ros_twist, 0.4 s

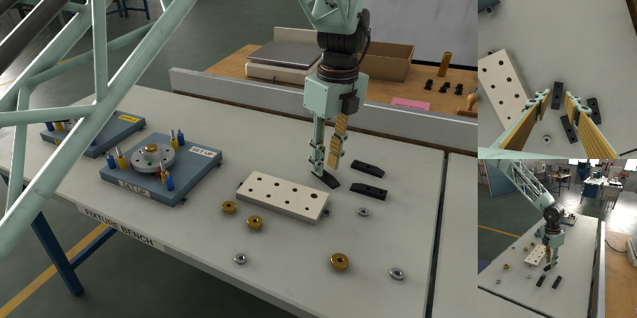R 1000 -25 51, 0 0 -100, 86 -50 0, 42. Base. Camera 287 -204 579, 69 43 -58, 50 -86 -5

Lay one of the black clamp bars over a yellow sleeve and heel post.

twist: {linear: {x: -0.001, y: -0.001, z: -0.046}, angular: {x: 0.00, y: 0.00, z: 0.00}}
gripper: {position: 0.042}
cmd_vel: {linear: {x: 0.000, y: 0.000}, angular: {z: 0.000}}
